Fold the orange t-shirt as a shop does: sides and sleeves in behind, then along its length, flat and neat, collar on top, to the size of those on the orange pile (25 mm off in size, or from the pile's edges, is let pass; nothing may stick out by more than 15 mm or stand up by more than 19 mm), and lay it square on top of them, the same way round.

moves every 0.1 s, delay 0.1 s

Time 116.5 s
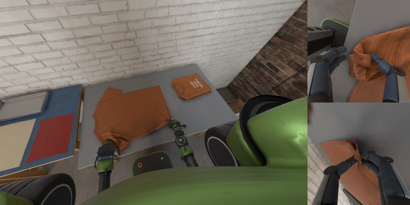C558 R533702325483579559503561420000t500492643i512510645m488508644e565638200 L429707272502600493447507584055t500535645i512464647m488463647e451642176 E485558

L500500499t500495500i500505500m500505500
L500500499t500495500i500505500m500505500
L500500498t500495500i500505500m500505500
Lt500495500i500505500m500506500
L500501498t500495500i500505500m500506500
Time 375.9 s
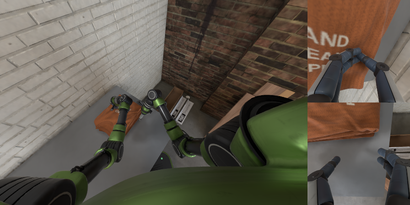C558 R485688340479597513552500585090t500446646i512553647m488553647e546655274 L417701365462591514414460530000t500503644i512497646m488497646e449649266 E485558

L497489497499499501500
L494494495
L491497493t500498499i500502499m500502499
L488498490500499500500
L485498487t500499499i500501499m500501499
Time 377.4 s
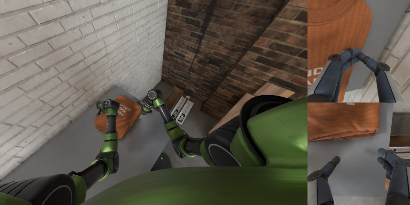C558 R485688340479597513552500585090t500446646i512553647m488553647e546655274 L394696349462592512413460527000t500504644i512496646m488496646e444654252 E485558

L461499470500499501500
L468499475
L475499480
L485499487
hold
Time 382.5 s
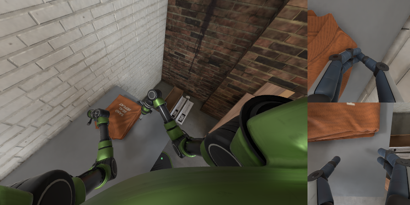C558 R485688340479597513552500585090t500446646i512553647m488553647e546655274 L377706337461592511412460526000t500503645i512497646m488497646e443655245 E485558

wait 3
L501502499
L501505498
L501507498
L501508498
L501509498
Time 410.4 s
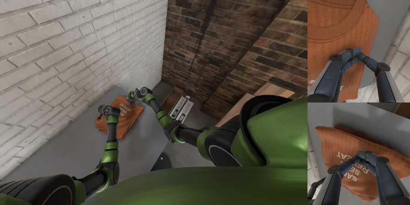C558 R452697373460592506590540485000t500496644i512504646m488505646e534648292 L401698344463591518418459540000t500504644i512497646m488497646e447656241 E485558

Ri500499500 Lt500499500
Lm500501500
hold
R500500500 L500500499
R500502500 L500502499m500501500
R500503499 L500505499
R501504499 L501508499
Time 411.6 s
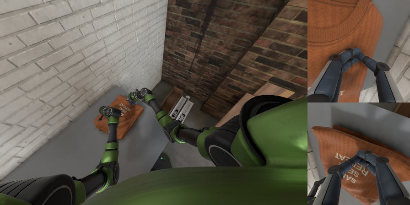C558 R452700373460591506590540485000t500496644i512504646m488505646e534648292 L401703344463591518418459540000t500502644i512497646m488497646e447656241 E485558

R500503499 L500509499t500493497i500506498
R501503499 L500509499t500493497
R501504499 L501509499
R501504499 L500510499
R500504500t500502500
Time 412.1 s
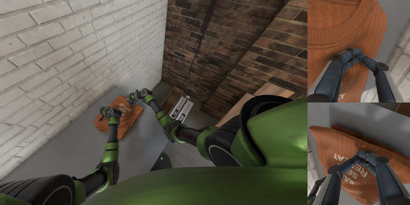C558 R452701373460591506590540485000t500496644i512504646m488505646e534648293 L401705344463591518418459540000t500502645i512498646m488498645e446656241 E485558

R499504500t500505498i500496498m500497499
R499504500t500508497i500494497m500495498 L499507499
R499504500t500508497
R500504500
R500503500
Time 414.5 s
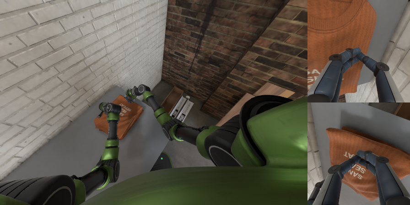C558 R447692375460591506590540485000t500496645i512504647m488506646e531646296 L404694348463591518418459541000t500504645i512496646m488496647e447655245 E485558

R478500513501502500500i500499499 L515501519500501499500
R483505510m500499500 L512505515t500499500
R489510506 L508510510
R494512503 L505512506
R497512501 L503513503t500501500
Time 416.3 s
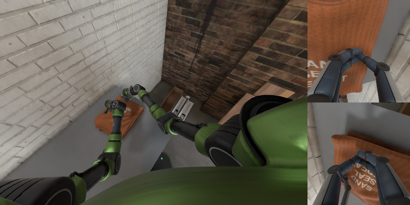C558 R439698381460592508590540483000t500496644i512504646m488505646e525640302 L409700356464592518418460542000t500504645i512496646m488496646e447654252 E485558

R501503499 L500508500t500493497i500505498m500505498
R501503499 L500509499t500492496i500506497m500506497
R501503499 L501509499t500492497m500507497
R501503499 L501509499
R500503499t500503499i500498499m500498499 L501509499
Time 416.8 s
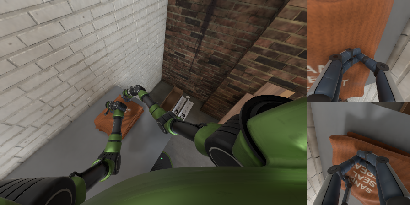C558 R439700381460591508590540483000t500496644i512504646m488505646e524640303 L409704356464592518418460542000t500502644i512497646m488497646e447654252 E485558

R500503500t500506498i500496498m500496498 L500510499
R500503500t500508497i500494498m500495498 L500510499m500505498
R500504500m500495498
R500505500t500507497 L500507499
hold
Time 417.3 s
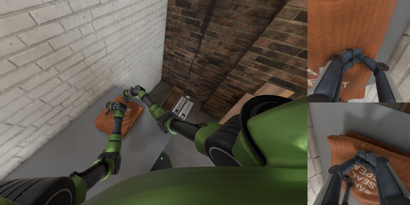C558 R436702382460591508590540482000t500498644i512504646m488505646e521640304 L407706357464591519419460542000t500503645i512498645m488499645e444655254 E485558

R500504501i500494497 L499507499
R500504500
R500504500
hold
hold
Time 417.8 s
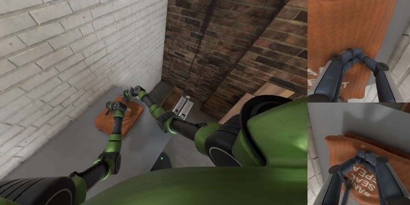C558 R436704382460591508590540482000t500498644i512503646m488505646e521640304 L407706357464591519419460542000t500503645i512498645m488499645e444655254 E485558

hold
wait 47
R500496499t500506497i500496498m500496498 L499503499
R501490499t500493501i500507501m500507501 L499497499
R503482499t500475503i500527502m500524502 L499488500
R505475499t500463502i500532501m500530501 L500479500
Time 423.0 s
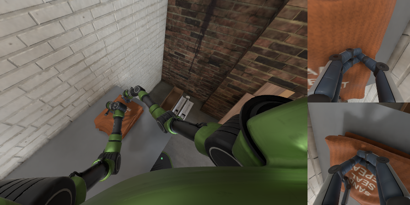C558 R439702381460592508590540483000t500496644i512505646m488507646e524639304 L409704357464592518418460542000t500503645i512498645m488498646e447654253 E485558

R509469497t500469501i500533500m500532500 L500472500
R512467495t500477499i500521499 L500469500i500506498
R515469495i500512499m500512499 L500475501
R517473495 L500483502
R519479495 L499491505500499500500
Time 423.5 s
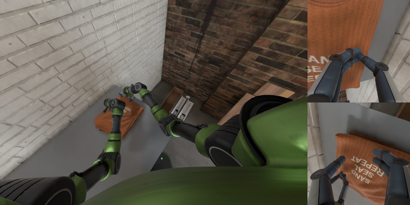C558 R443690380460591508590541483067t500457646i512542647m488541647e527642300 L409695356464592518418460542000t500502645i512497646m488497646e447654252 E485558

R522482494 L498496509500498500500t500503501i500499500m500499500
R527484492 L497498512500497500500
R531485492 L497499515500497501500
R535487490 L496499518500497501500t500501500i500501500m500501500
R537487490 L496500519500497500500
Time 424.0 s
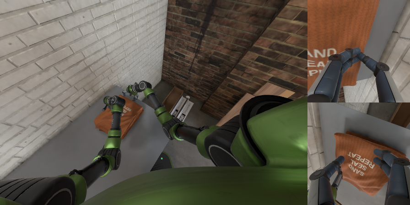C558 R452683378460591508590541483070t500456646i512543647m488543647e533646296 L408694361464592517417460539000t500504645i512496646m488496647e447652257 E485558

R539489489 L495500521500497500500t500500499
R540490489 L495500521500497500500t500499500
R541491489 L495500520500497500500t500499500
R541491489 L495499519m500501499
R540492488 L496499517501497500500t500501500m500500499
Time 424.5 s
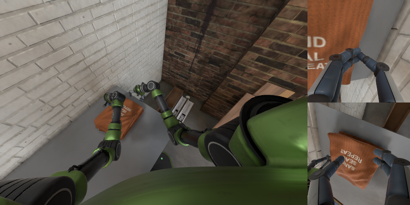C558 R467679374460591508590541483070t500456646i512543647m488543647e540650289 L406694369463592515416460536000t500504645i512496647m488496647e446649267 E485558

R539493488 L496500515
R538494489 L497501512500498500500
R537495490 L497502510t500499500
R537495490 L498505508i500501499m500501500
R536496490 L498507507
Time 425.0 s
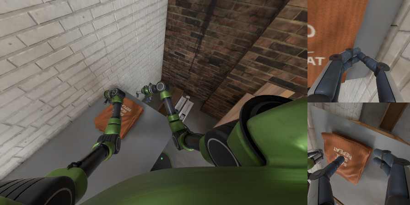C558 R482677370460591508590541483070t500456646i512543647m488543647e546653283 L404695375463592514415460534000t500504645i512496647m488496646e445645274 E485558

R534496490 L499509505t500500499m500501500
R530497491 L499509504t500501500i500500499
R525497493 L499508502
R519499494 L499506502t500499500i500501500
Lm500501499
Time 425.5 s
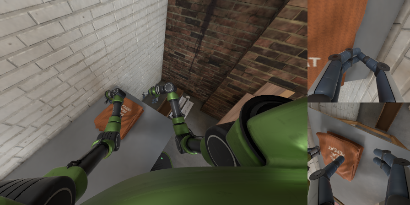C558 R494676367460591508590541483070t500456646i512543647m488543647e550654278 L404698377463592514415460534000t500504645i512496646m488496646e445643277 E485558

hold
R502499498 L500500499t500495499i500503499m500503499
Lt500492497i500506498m500506498
Lt500491496i500506497m500507497
Lm500507497
Li500506497
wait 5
L500500499
L500503499
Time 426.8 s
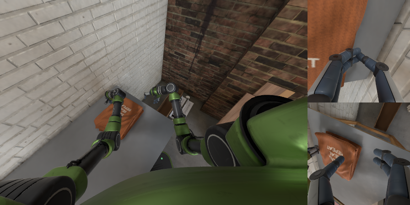C558 R496676366460591508590540483070t500456646i512543647m488543647e551654277 L404699377463592514415460534000t500502644i512497646m488497646e445643278 E485558

L500506499
L500508499
L500508499
L500509499
L500509499
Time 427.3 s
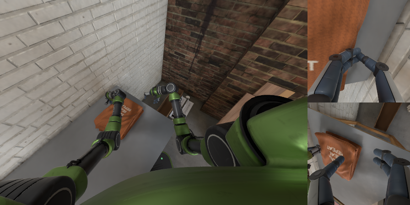C558 R496676366460591508590540483070t500456646i512543647m488543647e551654277 L404702377463592514415460534000t500502644i512497646m488497646e445643278 E485558

L500509499
L500509499
L500508499
L500509499
L500509499
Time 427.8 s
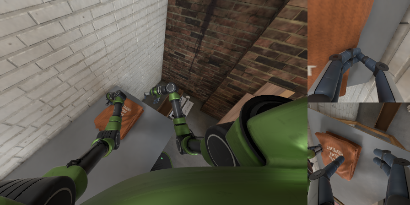C558 R496676366460591508590540483070t500456646i512543647m488543647e551654277 L404705377463592514415460534000t500502644i512497646m488497646e445642279 E485558

L500510499
L500510498
R499500500 L500509498
L500507499
L499507499
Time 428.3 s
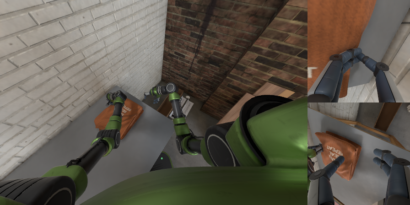C558 R496676367460591508590541483070t500456646i512543647m488543647e550655278 L403706378463592514415460534000t500503645i512499645m488498646e444642281 E485558

R499500500
hold
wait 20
L499499499
L500496498
L500489498
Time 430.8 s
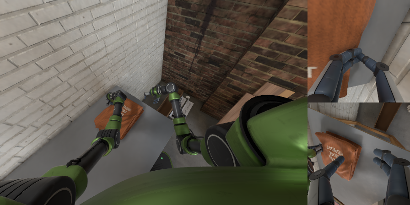C558 R496676367460591508590540483070t500456646i512543647m488543647e550654278 L403706378463592514415461534000t500503645i512499645m488498646e444642281 E485558

L501481499
L502472500
L504469501
L504472503
L505479505
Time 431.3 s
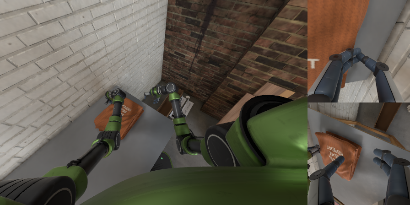C558 R496676366460591508590540483070t500456646i512543647m488543647e551654276 L404699378463592514415460534000t500502645i512497646m488497646e445643278 E485558

L507487509
L511493513501500501500
L515497518t500502500i500499500m500499500
L518498522501499501500
L519499524t500502500
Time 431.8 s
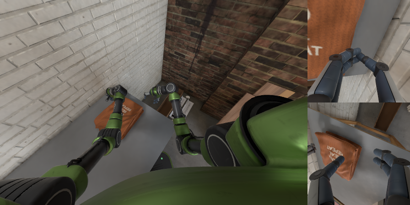C558 R496676366460591508590540483070t500456646i512543647m488543647e551654277 L408694382462591514415460534000t500502645i512497646m488497646e446641282 E485558

L519500523t500500499i500501500m500501500
L516504519501500500500t500499500
L511508513m500502499
L508511508t500499500i500501499m500501499
L504511504t500499500
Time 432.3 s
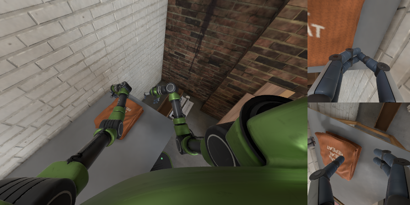C558 R496676366460591508590540483070t500456646i512543647m488543647e551654276 L414695390461591515415459533000t500504645i512496646m488496647e449633291 E485558

L502508501t500500499
hold
Li500501500
Lt500499500
hold
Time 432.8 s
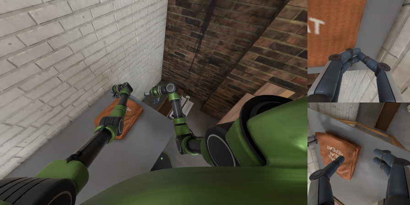C558 R496676366460591508590540483070t500456646i512543647m488543647e551654276 L415698392462591515415459533000t500504644i512497646m488497646e449631294 E485558

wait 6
L499500499
L499503499
L499506499
L500508498t500497499m500502499
L500508498t500493497i500504498m500504498
L500508498t500492497i500506498m500506498
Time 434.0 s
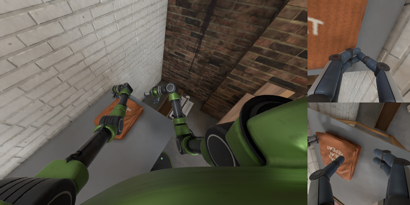C558 R496676366460591508590540483070t500456646i512543647m488543647e551654276 L415700392462591515415459533000t500504644i512496646m488496646e449630295 E485558

L500508499t500492497i500506497
L500508499
L500508499m500506497
L500508498
L500509498t500493497
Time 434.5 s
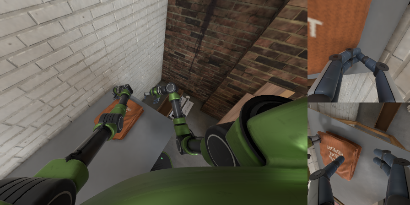C558 R496676366460591508590540483070t500456646i512543647m488543647e551654276 L415704392462591515415459533000t500502644i512497646m488497646e449628297 E485558

L500509498
L500509498
L500509498m500506498
hold
L499507497
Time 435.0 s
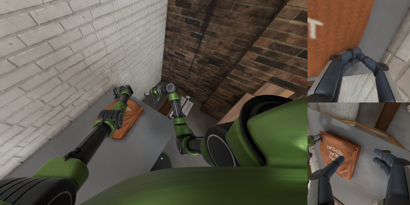C558 R496676366460591508590541483070t500456646i512543647m488543647e550655277 L415706393462591515415459533000t500503645i512499645m488498646e449624301 E485558

hold
hold
hold
L499505496
hold
hold
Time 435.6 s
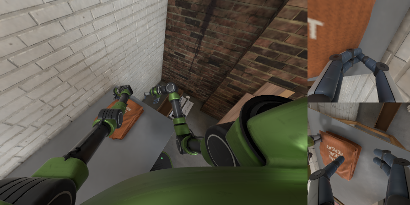C558 R496676367460591508590540483070t500456646i512543647m488543647e550654278 L415706393462591515415459533000t500503645i512499645m488498646e449623302 E485558

hold
hold
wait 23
L499499497
L500496495
L500490494
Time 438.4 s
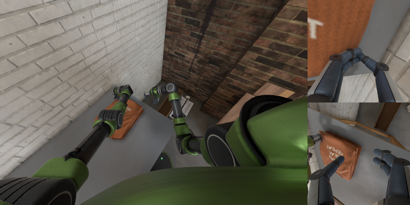C558 R496676367460591508590540483070t500456646i512543647m488543647e550654277 L415706393462591515415459533000t500503645i512498645m488498646e449624301 E485558

L501482492
L502474490
L503469488
L503470486
L503476485
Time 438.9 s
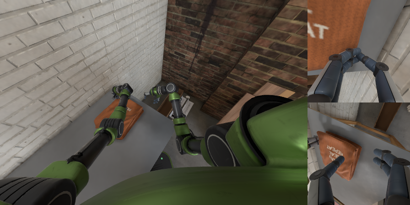C558 R496676366460591508590540483070t500456646i512543647m488543647e551654276 L416698389462591515415459533000t500502645i512497646m488497647e450633292 E485558

L504484484
L504491483
L505496480t500503501i500499501m500499500
L506498477
L507499473m500499500
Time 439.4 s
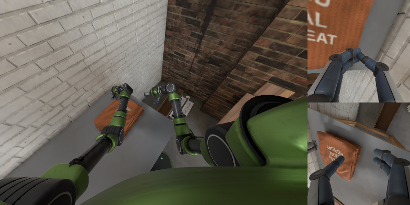C558 R496676366460591508590540483070t500456646i512543647m488543647e551654276 L417693383462591515415459533000t500503645i512496646m488496647e450639284 E485558

L508499470
L509500468t500501500
L509500467
L509500466499500500500
L509500466
